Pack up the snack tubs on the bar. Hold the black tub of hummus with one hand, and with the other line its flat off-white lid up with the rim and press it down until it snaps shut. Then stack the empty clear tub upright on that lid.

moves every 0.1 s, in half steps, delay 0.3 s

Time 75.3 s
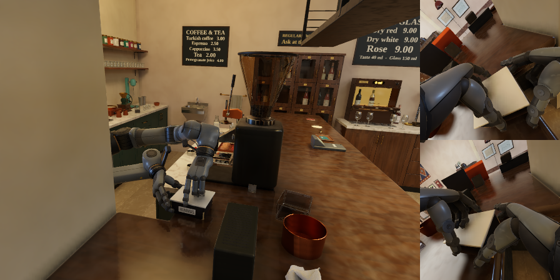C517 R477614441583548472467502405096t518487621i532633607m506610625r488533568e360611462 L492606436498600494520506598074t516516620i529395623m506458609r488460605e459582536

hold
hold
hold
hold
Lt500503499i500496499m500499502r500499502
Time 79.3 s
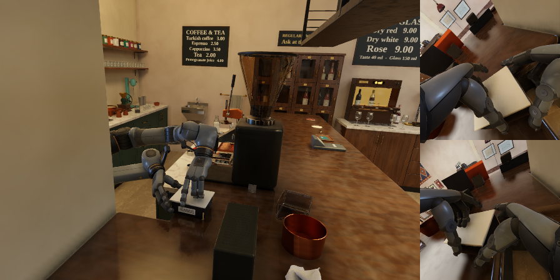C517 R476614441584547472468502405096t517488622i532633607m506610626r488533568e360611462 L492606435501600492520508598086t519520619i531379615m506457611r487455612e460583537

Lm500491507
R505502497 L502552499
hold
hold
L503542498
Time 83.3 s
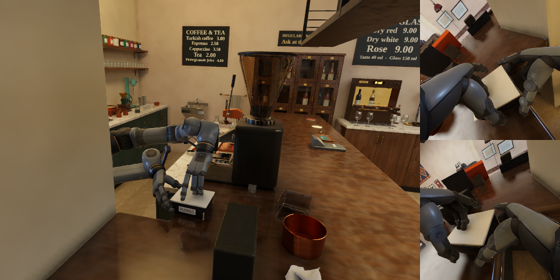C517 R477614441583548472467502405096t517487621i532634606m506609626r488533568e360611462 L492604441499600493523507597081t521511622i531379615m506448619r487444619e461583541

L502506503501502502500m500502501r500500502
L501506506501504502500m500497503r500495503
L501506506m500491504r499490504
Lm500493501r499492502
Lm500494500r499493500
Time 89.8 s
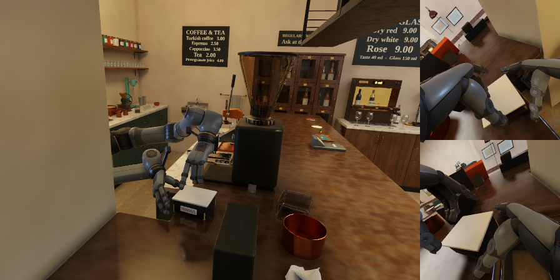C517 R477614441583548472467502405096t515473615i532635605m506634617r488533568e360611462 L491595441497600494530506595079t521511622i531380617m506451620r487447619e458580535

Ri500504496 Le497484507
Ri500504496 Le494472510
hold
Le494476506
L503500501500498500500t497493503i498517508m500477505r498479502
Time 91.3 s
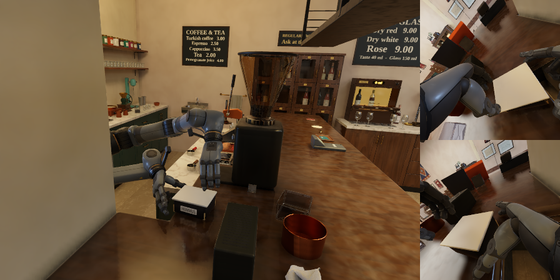C517 R477614441583548472467502405096t515473615i533641599m506635616r488533568e360611462 L506594439510599492504507600051t517486624i527413625m506424625r485424621e457573537

L560494487496466486500t499500500i500499500m500500499
L560494487495466484500t499500500i500502500m500499500
L560496487494466482500t500501500
L559498490492466484500m500500501
L561500494490470483500e488504472
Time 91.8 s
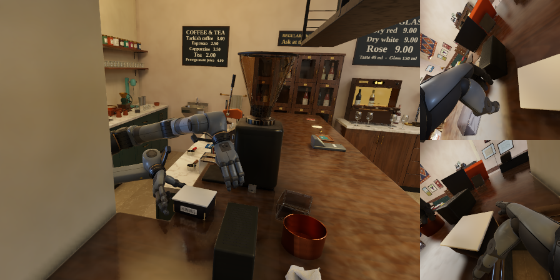C517 R477614441583548472467502405096t515473615i533641599m506635616r488533568e360611462 L522593437524597494474512596043t517482623i527420625m506425624r485424621e455573532

L563504497488472479500
L564506499486474476500
L568510501484476477500
L569514503483478475500
L565514503483480475500
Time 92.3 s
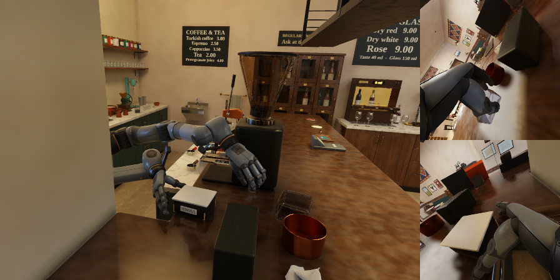C517 R477614441583548472467502406096t515473615i533641599m506635616r488533568e360611463 L539593435541591496451526583041t517482623i526424625m506424625r485424621e452575524

L556512499485484479500
L545516501488486484500e476534456
L527526502494490490500e479522461
L519512505496494493500e476512468
L512486504496496493500e481504476
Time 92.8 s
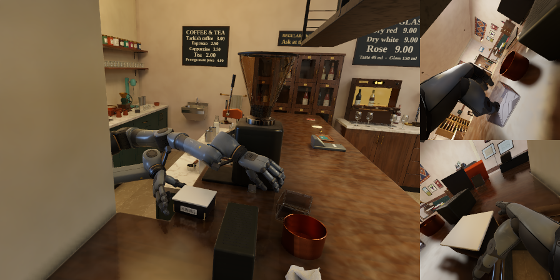C517 R477614441583548472467502405096t515473615i533641599m506635616r488533568e360611463 L557596437559581493444547568041t517482623i526424625m506424625r485424621e451583518

L504482502497498495500e491500489
hold
hold
hold
hold
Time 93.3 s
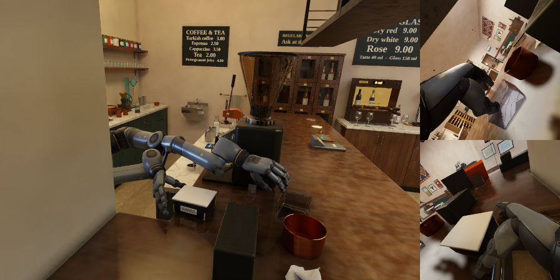C517 R477614441583548472467502405096t515473615i533641599m506635616r488533568e360611462 L561597437564577493444553564041t517482623i526424625m506424625r485424621e446586511

L501504502
L504510502497500499500e507500503
L507522500e505508509
L509530499495500499500e507524500
L511534503495500499500e501532495
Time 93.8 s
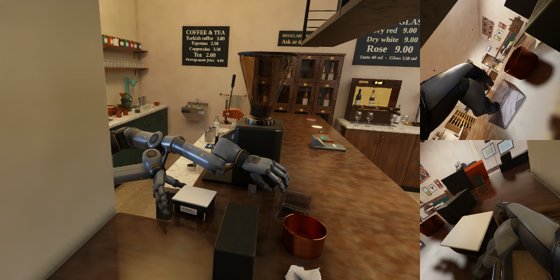C517 R477614441583548472467502405096t515473615i533641599m506635616r488533568e360611463 L561597437564577493444553564041t517482623i526424625m506424625r485424621e446586511

L510536501495500499500e499532498
L508532502495500499500e504526500
Re498502501 L507534503495500499500e507522508
L507526503e508512509
L507516503497500499500e508504509
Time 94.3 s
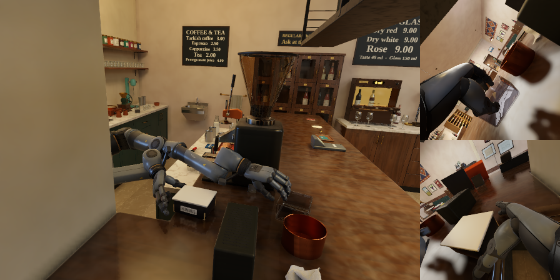C517 R477614441583548472467502405096t515473615i533641599m506635616r488533568e360611462 L564605437565576490444556561041t517482623i526424625m506424625r485424621e447592511

L503510501e505504504
Le502504503
hold
hold
hold
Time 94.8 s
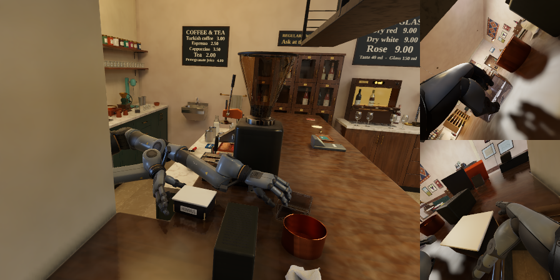C517 R477614441583548472467502405096t515473615i533641599m506635616r488533568e360611463 L565611438565575488445558560041t517482623i526424625m506424625r485424621e449595513

Lt500498501i500504500m500503500r500503500
Lt500496501i499506500m500506500r500505500
Lt500496500i499506500
Lt500494500i499507500m500506500r500505500
Lt500494500i499507500m500506500r500505500
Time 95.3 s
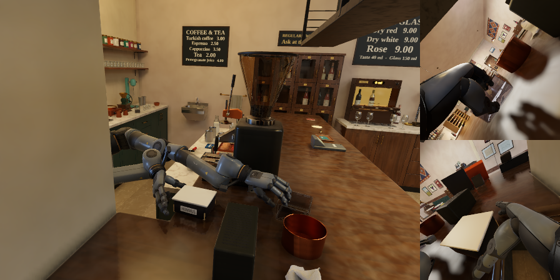C517 R477614441583548472467502405096t515473615i533641599m506635616r488533568e360611463 L565610438565575488445558560039t517481624i526426625m506426625r485425621e449595513

Lt500495500i499507500m500506500r500505500
Lt500495500i499507500m500506500r500505500
Lt500495500i499507500m500506500r500505500
Lt500495500i499507500m500506500r500505500
Lt500494499i499508499m500506499r500505500
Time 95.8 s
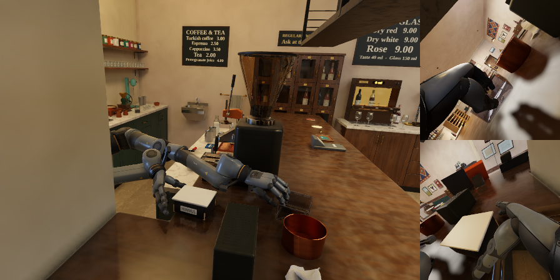C517 R477614441583548472467502405096t515473615i533641599m506635616r488533568e360611463 L565610438565575488445558560022t517474624i525436625m506435625r486433621e449594513

Lt500499499i500502499m500506499r500505500
Lm500506500r500505500
L500500500t500501500r500505500
Li500501500m500499500r501506500
Lt500495499i500503499m500499499r501507500
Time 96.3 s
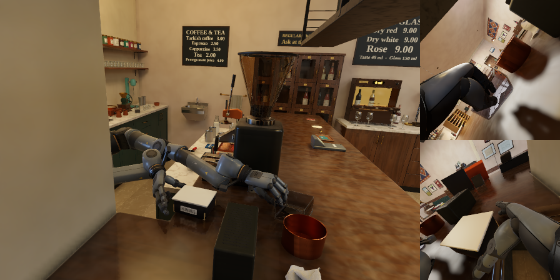C517 R477614441583548472467502405096t515473615i533641599m506635616r488533568e360611463 L565610438565575488445558560008t517469623i524444625m506444624r486440621e449594513

Lt501491498i500505499m500500499r500503499
Lt501489497i500506498m500502499r500504498
Lr500503499
Li500505498m500502499r500502499
hold
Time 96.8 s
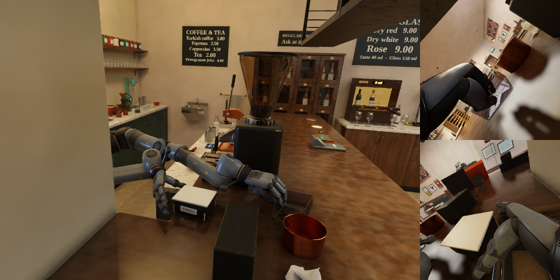C517 R477614441583548472467502405096t515473615i533641599m506635616r488533568e360611463 L565610438565575488445558560004t517466623i524446624m506446624r487447621e449594513

Lr500502499
Lr500501500
hold
L500498500
L500496500
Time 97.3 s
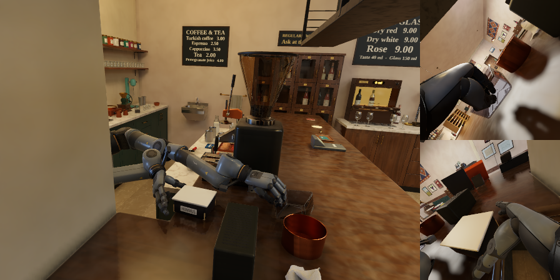C517 R477614441583548472467502405096t515473615i533641599m506635616r488533568e360611463 L565610438565575488445558560001t517464622i524447624m506447623r487448621e449594513

Lt500494499r500502499
hold
hold
L498492501t500493498i500505499m500502500r500501500e509490511
L497486502e515474521
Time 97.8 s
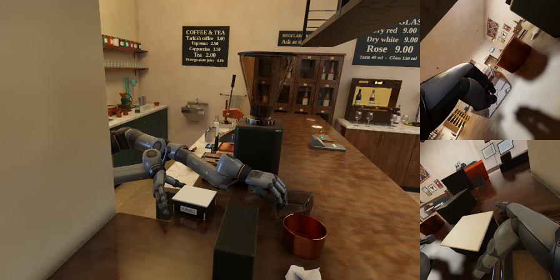C517 R477614441583548472467502405096t515472615i533641599m506635616r488533568e360611463 L565610438565575488445558560001t517464623i524447624m506447623r487448621e449594513

L493476504501500502500i500506499e516464523
L491468505502500503500t500492498m500503499r500502499
L485458506503502505500i500506498
L475454505507504508500m500503499
L464446505510510508500
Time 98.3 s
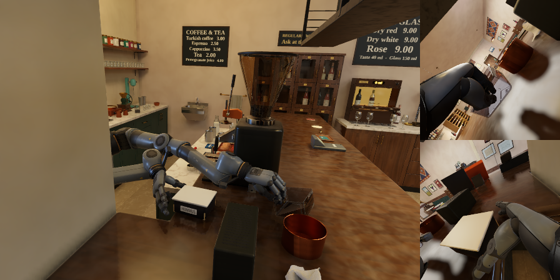C517 R477614441583548472467502405096t515472615i533641599m506635616r488533568e360611463 L564607438564576489444557560000t517464623i524448624m506448624r487448621e451589517

L450446506512514509500
L435448508516520511500t501490497r500501500
L425452507519524512500
L422460507515528510500
L426470509511532507500
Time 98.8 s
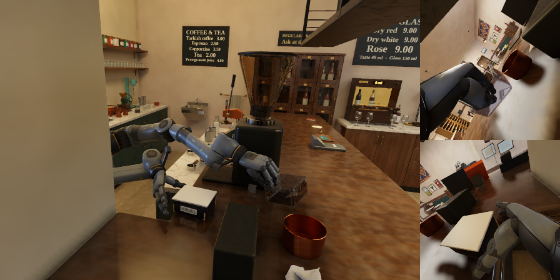C517 R477614441583548472467502405096t515472615i533641599m506635616r488533568e360611463 L555594439558581490445548569000t517465623i524448624m506449624r487449621e453574526

L431482513509534507500
L436492517505536504500
L440498520502536503500
L440500520501536502500
L439500518501538502500
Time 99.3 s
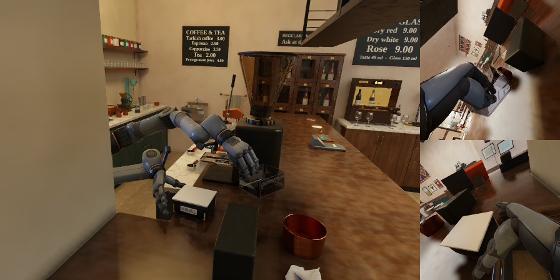C517 R477614441583548472467502405096t515472615i533641599m506635616r488533568e360611463 L535586441549586484465536586000t517464623i524448624m506448624r487448621e454562542

L439500518501538502500
L440502517499538503500
L442502516499536503500
L443500518502536503500
L441502519502538503500
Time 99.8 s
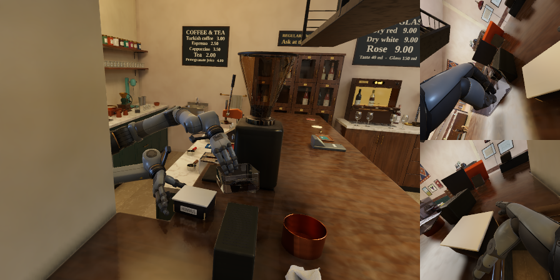C517 R477614441583548472467502405096t515472615i533641599m506635616r488533568e360611463 L518585445541586469497536593000t517464623i524448624m506448624r487448621e456563558

L440500517501538502500
L442502516499536503500
L448506515499534503500
L457510514502530503500
L468514510502522503500
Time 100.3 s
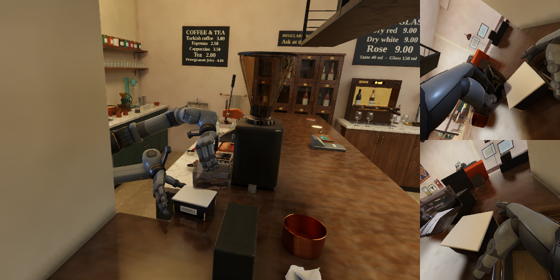C517 R477614441583548472467502405096t515472615i533641599m506635616r488533568e360611463 L502585449528586457528536589000t517464623i524448624m506448624r487448621e456566567

L478516506501514502500t501491497i500506498m500504498r500501500
L488516503501508502500e498498501
L496512500
hold
hold
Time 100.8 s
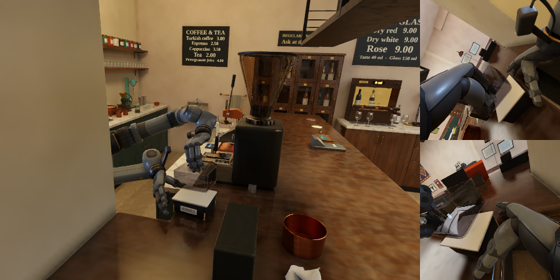C517 R477614441583548472467502405096t515472615i533641599m506635616r488533568e360611463 L492588452518586452546536581000t517464623i524448624m506449624r487448621e457568569

hold
hold
L500504500503498501500
L499508498
L498510497505498501500
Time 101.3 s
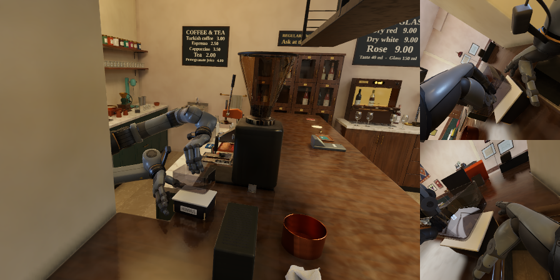C517 R477614441583548472467502405096t515472615i533641599m506635616r488533568e360611463 L492589452517586453546536581000t517465623i524449624m506449624r487448621e457567569

L498510497505496501500
L500508496505496501500
L499510498505496501500
L499510498504498500500
L500510500
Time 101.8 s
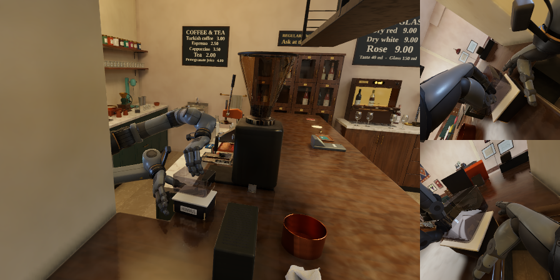C517 R477614441583548472467502405096t515472615i533641599m506635616r488533568e360611463 L492591451517588456544533584000t517465623i524449624m506449624r487448621e457567568

L500510500
L498510501
L498510501
L500508500
L500504500
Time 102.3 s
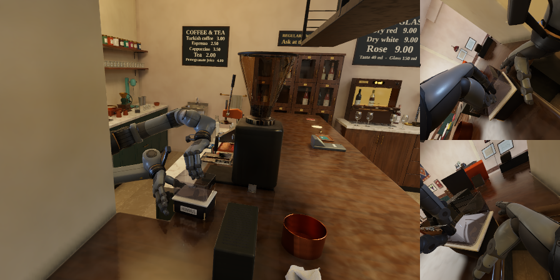C517 R477614441583548472467502405096t515472615i533641599m506635616r488533568e360611463 L492594451517590459543531585000t517465623i524449624m506449624r487449621e457567567

L500500500
hold
hold
hold
hold
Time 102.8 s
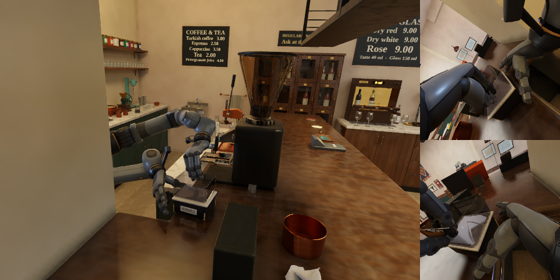C517 R477614441583548472467502405096t515472615i533641599m506635616r488533568e360611463 L492595451517590459543531585000t517464623i524449624m506449624r487449621e457568568

hold
Lt501494499i500504499m500502499
Lt500499500i500501500m500501500r500501500
Lt500501500i500499500m500499500r500499500
Lt500501500i500498500m500498500r500498500
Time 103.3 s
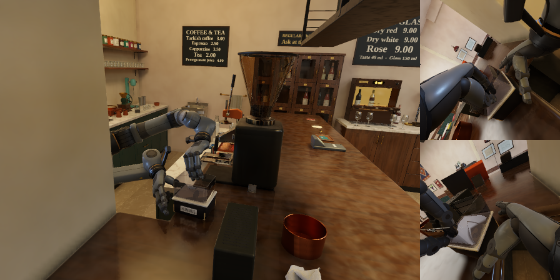C517 R477614441583548472467502405096t515472615i533641599m506635616r488533568e360611463 L492595451517590459543531585000t517464623i524449624m506449624r487449621e457568568

Lt500502500i500498500m500497500r500497500
Lt500503500i500497500m500497500r500497500
Lt500508500i501489500m500490500r499490500
L497498499t500512500i501486500m500485500r499485500
Lt500509500i501487500
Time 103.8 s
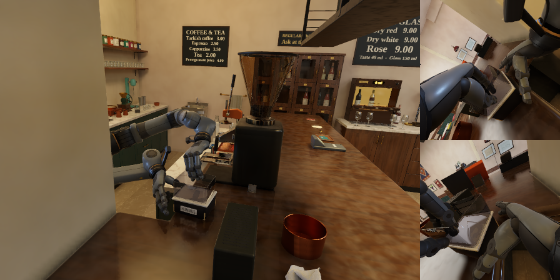C517 R477614441583548472467502405096t515472615i533641599m506635616r488533568e360611463 L492595451517590459543531585004t517467624i524446625m506446624r487446622e457568568

Lt500503500i501492500r499491500
hold
hold
hold
Lm500499500
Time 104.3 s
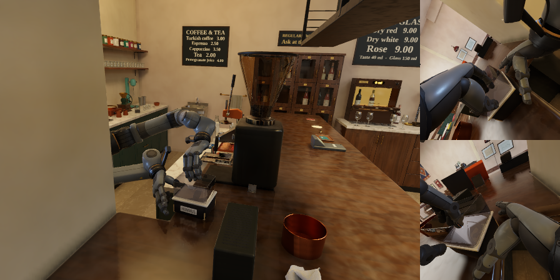C517 R477614441583548472467502405096t515472615i533641599m506635616r488533568e360611463 L491595451517590459543531585029t517477624i525431625m506431624r485431622e457568568

hold
L500500500
hold
hold
hold
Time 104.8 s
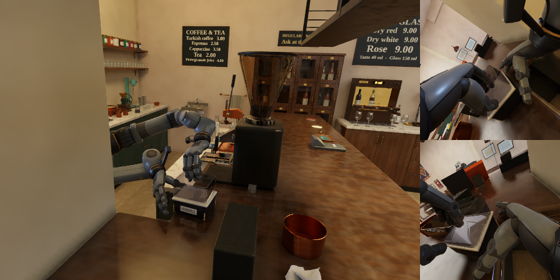C517 R477614441583548472467502405096t515472615i533641599m506635616r488533568e360611463 L492595451517589459543531585029t517476624i526431625m506430624r485430622e457568568

hold
L498500501
hold
hold
hold
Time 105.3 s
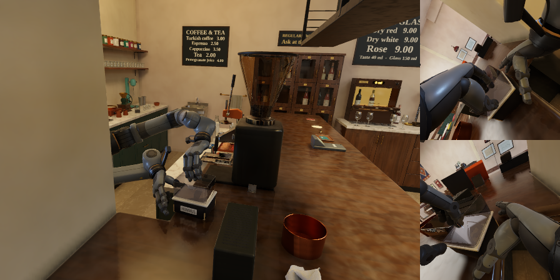C517 R477614441583548472467502405096t515472615i533641599m506635616r488533568e360611463 L492595451517590459543531585029t517476624i526431625m506430624r485430622e457568568

R500494500 L500496500
R500484500e500486500 L500486500e500486500
R498472501e500472500 L497472499e500470500
R498462501e500460500 L497460499e500460500
R498452501e500456500 L498450501e500458500
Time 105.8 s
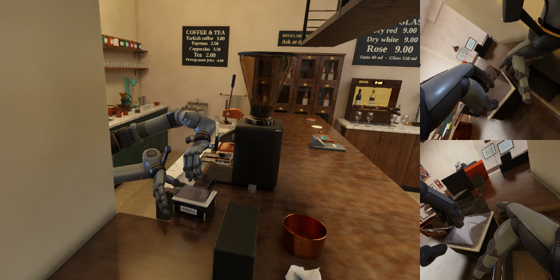C517 R477613441583548472467502405096t515472615i533641599m506635616r488533568e360611463 L492595451517590459543531585029t517476624i526431625m506430624r485430622e457568568

R497446499e500454500 L498446501e499456498
R500452500e500456500 L500452500e499456498
R500460500e500460500 L500462500e500460500
R500462500e500460500 L500462500e500462500
R500462500e500462500 L500462500e500462500
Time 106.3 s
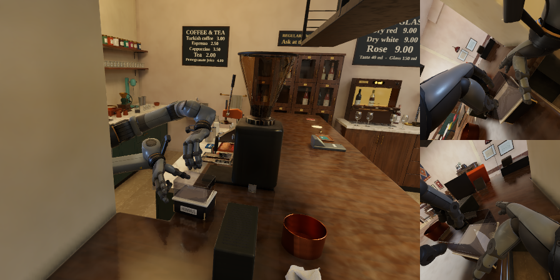C517 R477601441583548472467502406096t515472615i533641599m506635616r488533568e360601463 L491583451517589459543531585029t517476624i526431625m506430624r485430622e457558568

R500460500e500462500 L500460500e500462500
R498462501e500462500 L497460499e500462500
R498460501e500460500 L498460501e500460500
R500462500e500462500 L498464501e500460500
R500462500e500462500 L500462500e500462500
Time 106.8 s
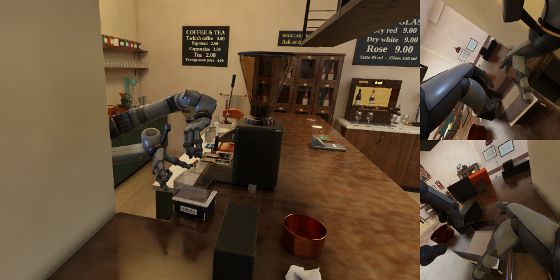C517 R477591441583548472467502405096t515472615i533641599m506635616r488533568e360590463 L492572451517589459543531585029t517476624i526431625m506430624r485430622e457547567

R500464500e500462500 L500462500e500462500
R500462500e500462500 L500462500e500462500
R499462498e500464500 L497462499e500464500
R498462501e500464500 L497462499e500464500
R498464501e500464500 L500466500e500464500
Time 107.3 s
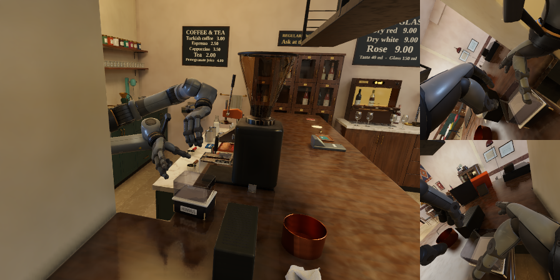C517 R477581441583548472467502405096t515472615i533641599m506635616r488533568e360579463 L492562451517590459543531585029t517476624i526431625m506430624r485430622e457537567

R500472500e498466501 L500472500e501464502
R500482500e498474501 L500482500e501472502
hold
hold
hold
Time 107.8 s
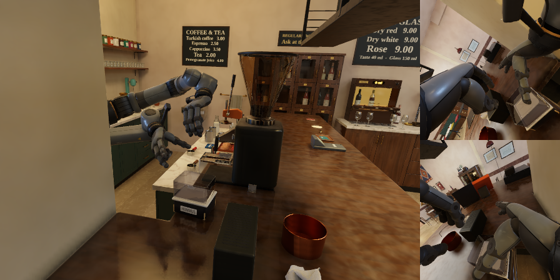C517 R477572441583548472467502405096t515472615i533641599m506635616r488533568e360570463 L491553451517590459543531585029t517476624i526431625m506430624r485430622e457527568

hold
hold
hold
hold
hold
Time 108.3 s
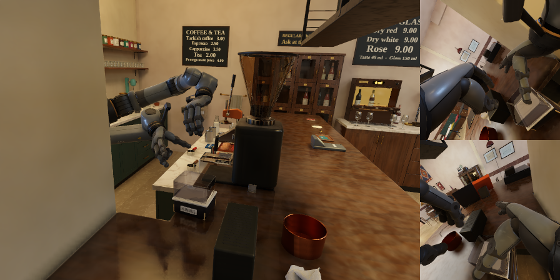C517 R477572441583548472467502405096t515472615i533641599m506635616r488533568e360568463 L492553451517590459543531585029t517476624i526431625m506430624r485430622e457525568

hold
hold
hold
hold
hold
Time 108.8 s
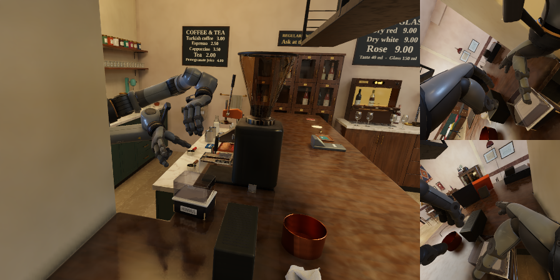C517 R477572441583548472467502405096t515472615i533641599m506635616r488533568e360568463 L492553451517589459543531585029t517476624i526431625m506430624r485430622e457525568

hold
hold
hold
hold
hold
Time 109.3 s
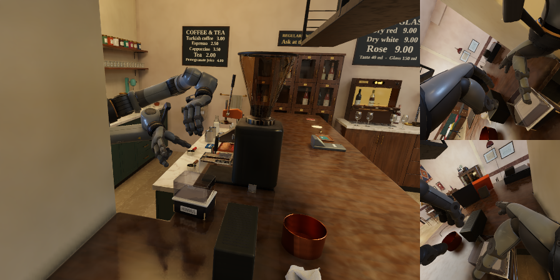C517 R477572441583548472467502405096t515472615i533641599m506635616r488533568e360568463 L492553451517589459543531585029t517476624i526431625m506430624r485430622e457525568

hold
hold
hold
hold
hold
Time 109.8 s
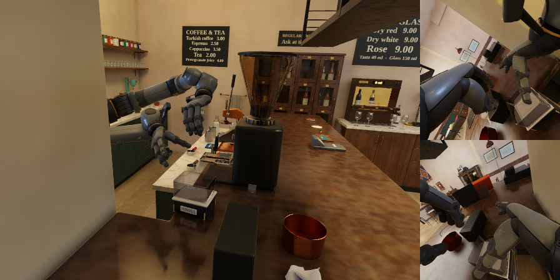C517 R477572441583548472467502405096t515472615i533641599m506635616r488533568e360568463 L492553451517590459543531585029t517476624i526431625m506430624r485430622e457525568

done
